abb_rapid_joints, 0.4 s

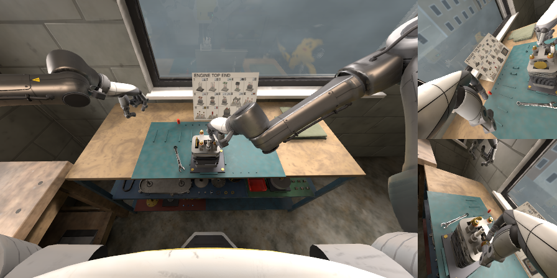R joints 99 52 -118 138 22 -49 101, 496 -29 210, 3 2 -100, 79 61 3, 1, tips 17 37 122, 19 62 123, 7 47 76, -11 44 68. L joints 86 89 -90 129 77 -40 31, 581 287 297, 0 0 -100, -81 58 0, 13, tips 16 -30 123, 18 -72 124, 7 -47 80, -11 -44 71. Torso joints 823. Base. Head 0 50. Camera 132 0 667, 64 0 -77, 0 -100 0
T_ROB_R: MoveAbsJ [98.9,52.1,-117.6,138.0,22.4,-49.3,100.8], vmax, fine, tool0;
T_ROB_R: g_MoveTo 1.5;
T_ROB_R: Set_thumb [17.4,37.0,122.1];
T_ROB_R: Set_index [19.1,62.3,122.8];
T_ROB_R: Set_middle [6.8,47.0,76.5];
T_ROB_R: Set_ring [-10.5,44.2,68.2];
T_ROB_L: MoveAbsJ [85.5,89.5,-89.8,129.2,77.3,-39.6,30.7], vmax, fine, tool0;
T_ROB_L: g_MoveTo 13.5;
T_ROB_L: Set_thumb [16.2,-29.6,122.6];
T_ROB_L: Set_index [17.9,-71.7,124.0];
T_ROB_L: Set_middle [7.1,-46.8,79.6];
T_ROB_L: Set_ring [-10.9,-43.6,71.2];
Set_torso [822.5];
Set_base [0.0,0.0,0.0];
Set_head [-0.1,50.0];

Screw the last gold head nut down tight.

T_ROB_R: MoveAbsJ [98.7,40.5,-111.1,140.4,39.6,-82.4,134.4], vmax, fine, tool0;
T_ROB_R: g_MoveTo 0.0;
T_ROB_R: Set_thumb [18.4,44.9,119.6];
T_ROB_R: Set_index [20.0,56.5,119.9];
T_ROB_R: Set_middle [6.8,46.8,72.1];
T_ROB_R: Set_ring [-10.5,44.0,64.1];
T_ROB_L: MoveAbsJ [85.2,89.3,-89.9,129.2,76.8,-39.4,31.0], vmax, fine, tool0;
T_ROB_L: g_MoveTo 12.9;
T_ROB_L: Set_thumb [16.3,-29.5,122.6];
T_ROB_L: Set_index [17.9,-71.5,123.9];
T_ROB_L: Set_middle [7.1,-46.8,79.7];
Set_torso [825.4];
Set_base [0.0,-0.1,0.0];
